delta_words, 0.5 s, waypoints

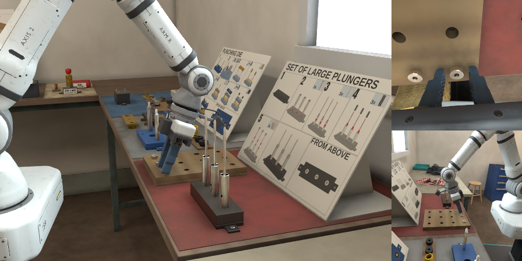R -81 359 1007, -36 93 -11, 29 0 -96, 32. Camera 392, 0 26 97, 100 2 0

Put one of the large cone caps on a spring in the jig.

R right 0 tipaway 0 close 32
